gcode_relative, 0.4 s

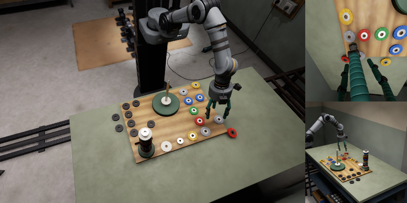R 693 93 128, 21 7 -98, -78 -59 -21, 81. Base. Camera 1012 -372 914, -53 19 -83, 33 94 0

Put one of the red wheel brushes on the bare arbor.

G91 G1 X60.1 Y60.6 Z-39.1 A2.7 B-6.5 C0.0 S80.8
